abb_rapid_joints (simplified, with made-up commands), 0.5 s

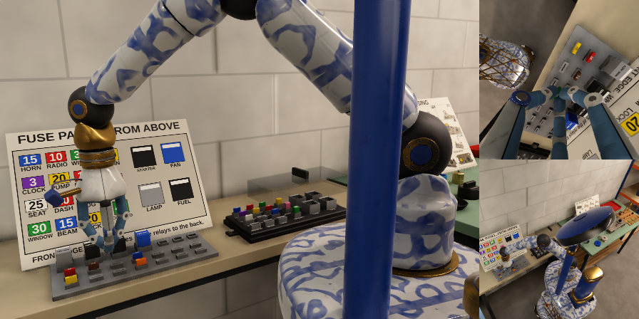R joints -66 39 -5 90 3 51 49, 298 456 78, 1 0 -100, 98 19 1, 1, tips 0 -11 146, 5 5 145, -7 5 145. Torso joints 524. Base. Camera -384 394 376, 94 -27 -22, -29 -96 -3
MoveAbsJ [-65.9,38.8,-4.7,90.1,3.4,51.1,48.9], v10, fine, tool0;
g_MoveTo 1.4;
Set_thumb [0.0,-10.7,146.2];
Set_index [5.1,4.8,145.1];
Set_middle [-6.6,5.1,144.6];
Set_torso [524.1];
Set_base [0.0,0.0,0.0];

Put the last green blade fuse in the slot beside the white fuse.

MoveAbsJ [-57.5,27.2,-7.1,109.4,4.1,43.8,36.9], v300, fine, tool0;
g_MoveTo 1.2;
Set_thumb [0.0,5.7,137.2];
Set_index [-7.4,-9.8,134.1];
Set_middle [4.4,-6.1,135.6];
Set_base [0.1,0.1,0.0];
